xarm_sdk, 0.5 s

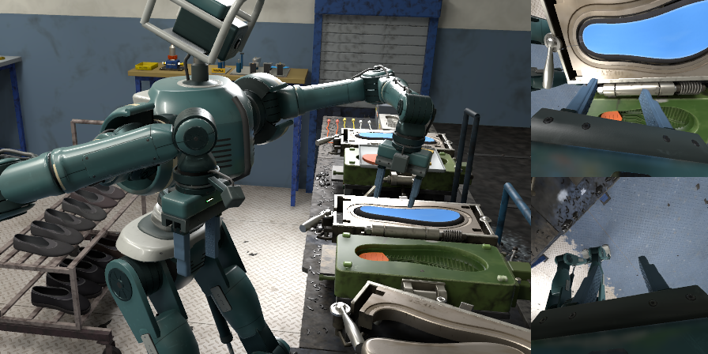R 316 -364 304, 0 0 -100, 1 -100 0, 60. L 441 181 254, -12 -1 -99, 98 13 -12, 68. Base. Camera 822 -970 743, -50 79 -36, 84 54 2
right.set_servo_cartesian([315.5, -364.0, 304.3, 179.8, 0.0, 0.6])
right.set_gripper_position(464)
left.set_servo_cartesian([441.2, 180.7, 254.0, -173.3, -0.4, 97.4])
left.set_gripper_position(524)
base.move(0.0, 0.0, 0.0)

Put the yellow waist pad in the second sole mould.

right.set_servo_cartesian([315.2, -363.9, 304.2, 179.7, 0.0, 0.6])
left.set_servo_cartesian([419.9, 307.2, 251.1, -179.5, -0.3, 101.7])
left.set_gripper_position(547)
base.move(-0.1, 0.2, 0.0)
